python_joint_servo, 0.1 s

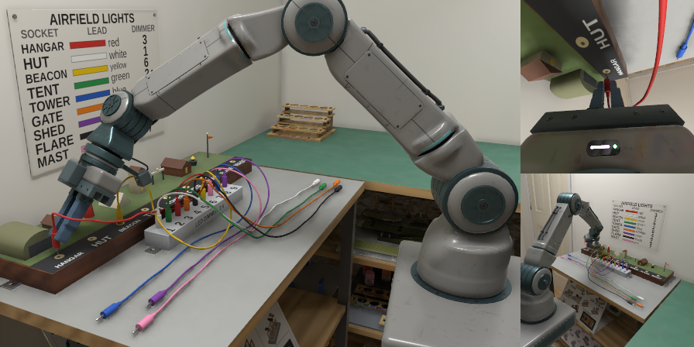R joints -13 39 -1 83 48 42 -84, 691 252 77, 27 56 -78, -90 44 0, 11. Torso joints 390. Base. Camera 138 847 426, 31 -90 -31, -94 -33 0
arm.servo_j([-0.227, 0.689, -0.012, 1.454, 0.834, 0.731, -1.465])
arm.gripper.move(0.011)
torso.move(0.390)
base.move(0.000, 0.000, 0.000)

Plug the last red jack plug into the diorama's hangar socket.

arm.servo_j([-0.232, 0.693, -0.013, 1.463, 0.834, 0.710, -1.465])
arm.gripper.move(0.000)
